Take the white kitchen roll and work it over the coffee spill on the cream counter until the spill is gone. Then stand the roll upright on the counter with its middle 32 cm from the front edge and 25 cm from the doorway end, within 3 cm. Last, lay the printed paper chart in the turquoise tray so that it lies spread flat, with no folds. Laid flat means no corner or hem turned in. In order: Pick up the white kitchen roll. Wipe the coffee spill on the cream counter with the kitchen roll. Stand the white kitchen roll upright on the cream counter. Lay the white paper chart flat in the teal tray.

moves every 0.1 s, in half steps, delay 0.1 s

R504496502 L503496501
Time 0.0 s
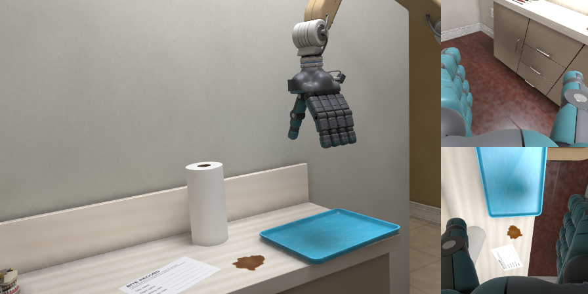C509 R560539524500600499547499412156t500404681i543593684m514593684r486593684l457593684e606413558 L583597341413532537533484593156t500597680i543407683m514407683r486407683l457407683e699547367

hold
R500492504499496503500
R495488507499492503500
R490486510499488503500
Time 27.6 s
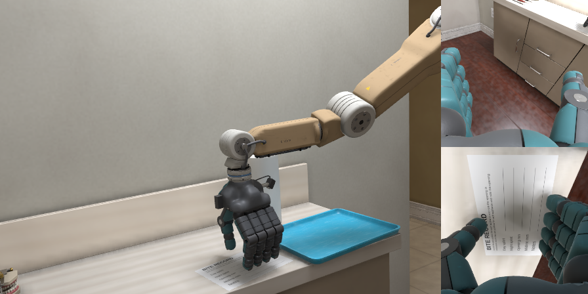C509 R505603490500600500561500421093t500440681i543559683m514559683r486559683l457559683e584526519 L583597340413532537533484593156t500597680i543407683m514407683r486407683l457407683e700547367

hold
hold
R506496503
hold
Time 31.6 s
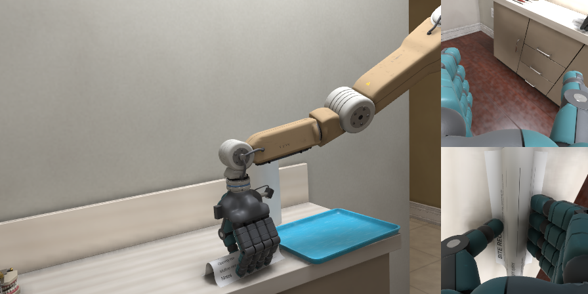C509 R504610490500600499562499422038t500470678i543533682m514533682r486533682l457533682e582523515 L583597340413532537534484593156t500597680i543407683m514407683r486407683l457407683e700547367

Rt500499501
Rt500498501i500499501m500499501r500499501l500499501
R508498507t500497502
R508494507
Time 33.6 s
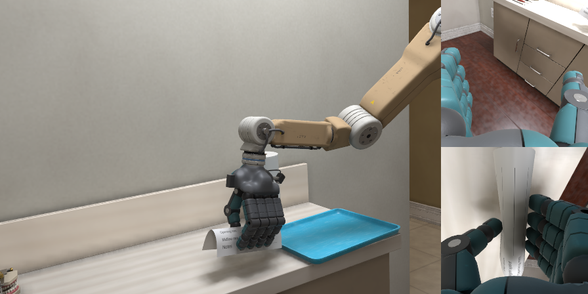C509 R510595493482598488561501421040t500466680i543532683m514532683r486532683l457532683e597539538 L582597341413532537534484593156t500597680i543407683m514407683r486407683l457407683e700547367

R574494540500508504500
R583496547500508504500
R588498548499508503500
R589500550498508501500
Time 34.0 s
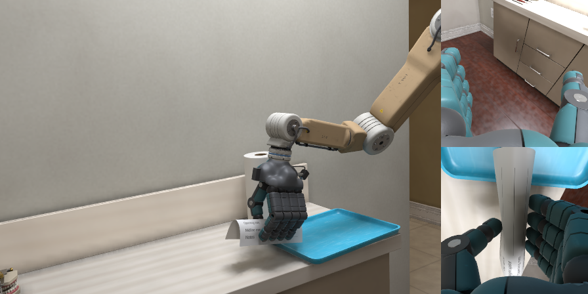C509 R527595503477597489556504417040t500466680i543532683m514532683r486532683l457532683e612546553 L583597341413532537534484593156t500597680i543407683m514407683r486407683l457407683e700547367

R588502548499508498500
R586504549499506498500
R585506548498506497500
R586506549497508495500
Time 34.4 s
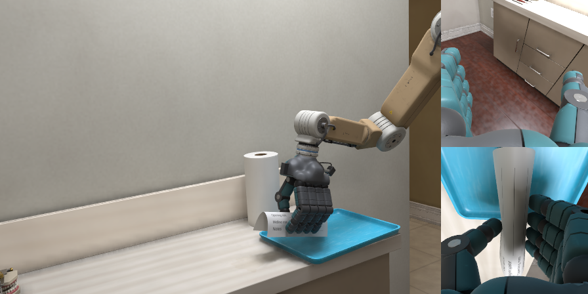C509 R546596514477597489551503414040t500466680i543532683m514532683r486532683l457532683e628546570 L583597341413532537534484593156t500597680i543407683m514407683r486407683l457407683e699547367

R588506548495508496500
R585506548495506496500
R578510543498504497500
R568516537498504497500
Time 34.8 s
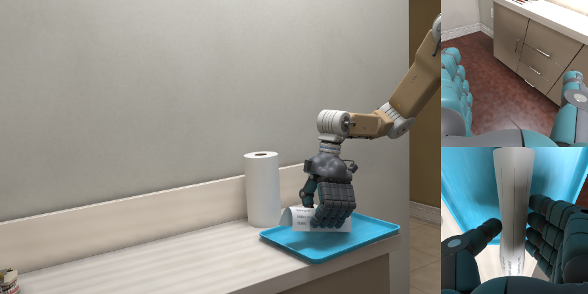C509 R564598524478597488547499412040t500466680i543532683m514532683r486532683l457532683e642539586 L583597341413532537534484593156t500597680i543407683m514407683r486407683l457407683e699547367

R550520526498504497500
R534518519
R520514511
R510510506
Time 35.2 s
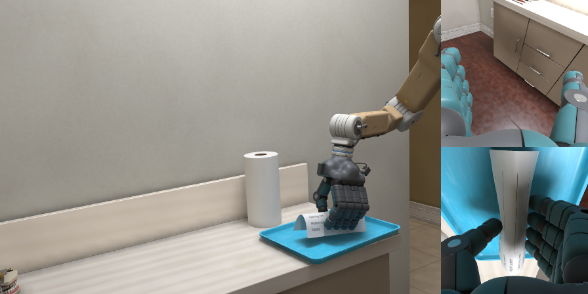C509 R572603529479597487545498411040t500466680i543532683m514532683r486532683l457532683e650536590 L583597341413532537534484593156t500597680i543407683m514407683r486407683l457407683e699547367

R504504502
R503500501
hold
hold
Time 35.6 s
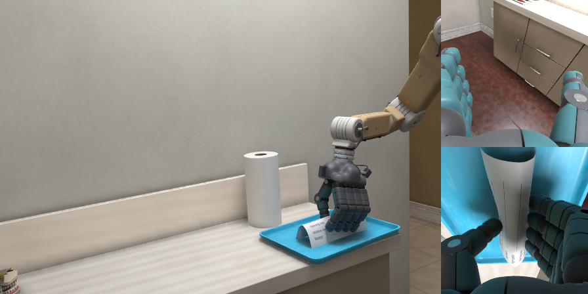C509 R572604529479597487545498411040t500466680i543532683m514532683r486532683l457532683e651536590 L582597341413532537533484593156t500597680i543407683m514407683r486407683l457407683e699547367

hold
hold
hold
R500496500
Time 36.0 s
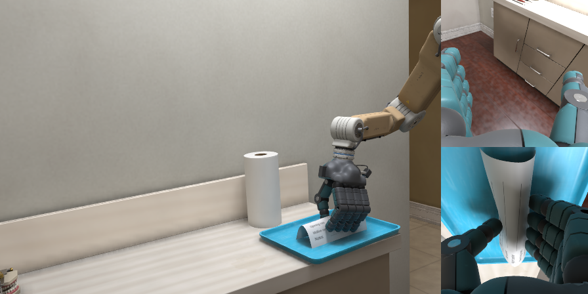C509 R572604529480597487545498411040t500466680i543532683m514532683r486532683l457532683e651536590 L583597341413532537533484593156t500597680i543407683m514407683r486407683l457407683e699547367

hold
R500498500
hold
hold
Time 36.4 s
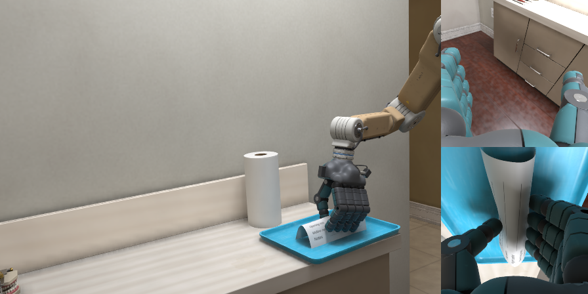C509 R572604529480597487545498411040t500466680i543532683m514532683r486532683l457532683e650537589 L583597341413532537533484593156t500597680i543407683m514407683r486407683l457407683e699547367

hold
Rt500499500i500501500m500501500r500501500l500501500
Rt500494500i500506500m500506500r500506500l500506500
Rt500489500i500511500m500511500r500511500l500511500
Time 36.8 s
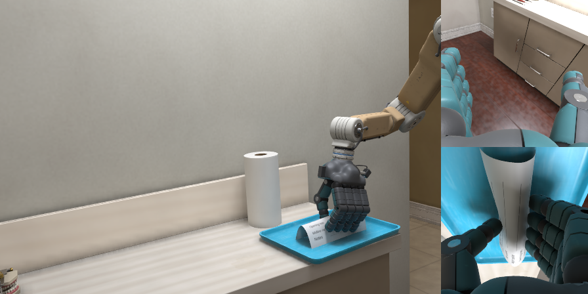C509 R572604529480597487545498411042t500465680i543533683m514533683r486533683l457533683e650537589 L583597341413532537533484593156t500597680i543407683m514407683r486407683l457407683e699547367

Rt500488500i500511500m500511500r500511500l500511500
hold
Rt500494500
hold
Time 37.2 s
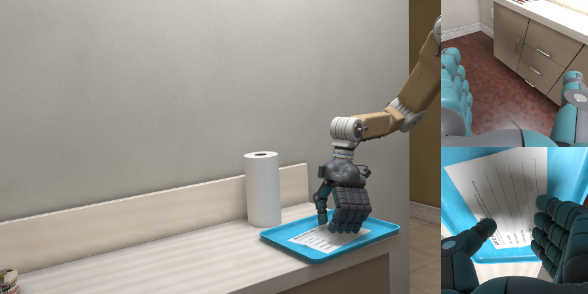C509 R572604529480597487545498411063t500455680i543543683m514543683r486543683l457543683e650537589 L583597341413532537533484593156t500597680i543407683m514407683r486407683l457407683e699547367

hold
R503494501t500494500i500505500m500505500r500505500l500505500
R503488501t500489500i500511500m500511500r500511500l500511500
R503478501t500484500i500515500m500515500r500515500l500515500
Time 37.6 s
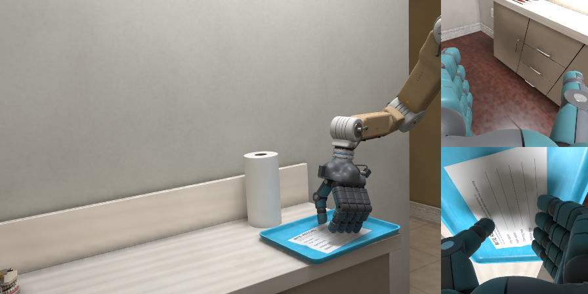C509 R572603529479597487545498411072t500450680i543548683m514548683r486548683l457548683e650536590 L583597341413532537533484593156t500597680i543407683m514407683r486407683l457407683e699547367

R502466499t500481500i500518500m500518500r500518500l500518500
R502452499t500484500
R500434500i500508500m500508500r500508500l500508500
R500426500
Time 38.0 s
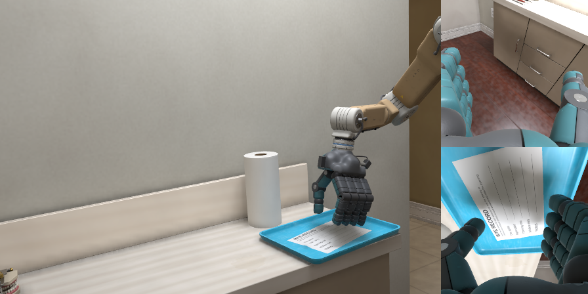C509 R572593529479597487545498411105t500433681i543565683m514565683r486565683l457565683e644527596 L583597341413532537533484593156t500597680i543407683m514407683r486407683l457407683e699547367

R500426500
R500436500i500501500m500501500r500501500l500501500
R502454499t500499500
R503472501
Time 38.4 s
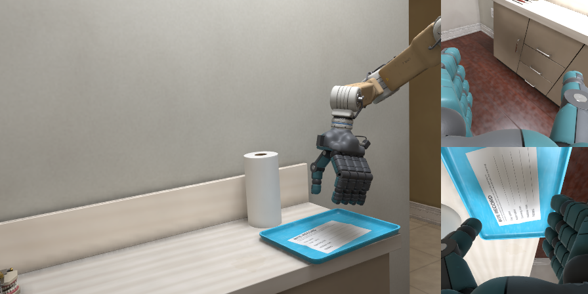C509 R572580528480597488545498411109t500431680i543566684m514566684r486566684l457566684e634509604 L582597341413532537534484593156t500597680i543407683m514407683r486407683l457407683e699547367

hold
hold
hold
hold
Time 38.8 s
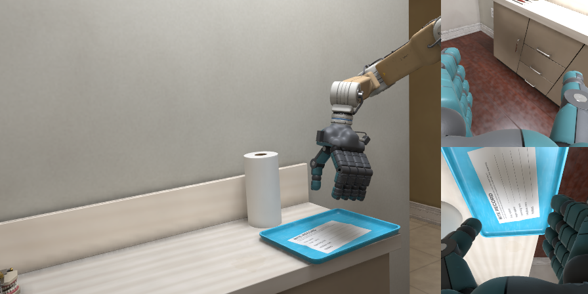C509 R572579529480597487545498411109t500431681i543566684m514566684r486566684l457566684e633506605 L583597341413532537533484593156t500597680i543407683m514407683r486407683l457407683e699547367

hold
hold
hold
hold
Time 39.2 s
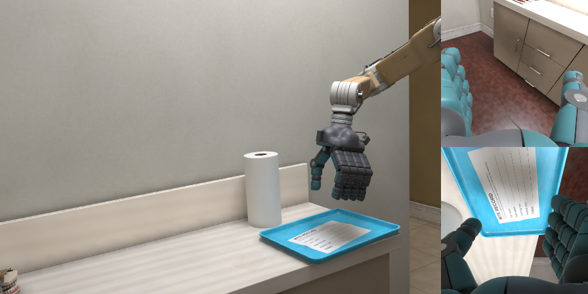C509 R572579529480597487545498411109t500431681i543566684m514566684r486566684l457566684e633506605 L583597341413532537533484593156t500597680i543407683m514407683r486407683l457407683e699547367

hold
hold
hold
hold
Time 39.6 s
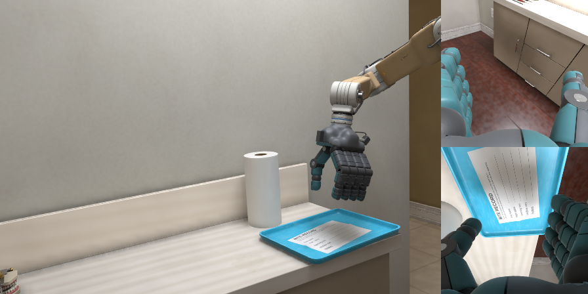C509 R572579529480597487545498411109t500431681i543566684m514566684r486566684l457566684e633506605 L583597341413532537533484593156t500597680i543407683m514407683r486407683l457407683e699547367

hold
hold
hold
hold
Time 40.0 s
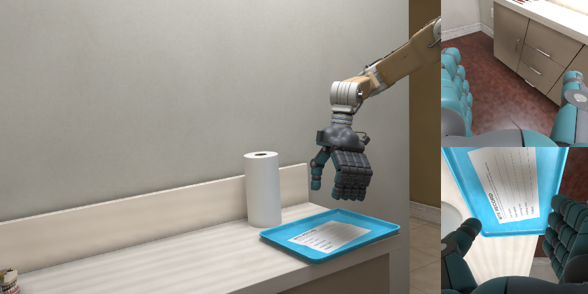C509 R572579529480597487545498411109t500431681i543566684m514566684r486566684l457566684e633506605 L583597341413532537533484593156t500597680i543407683m514407683r486407683l457407683e699547367

done
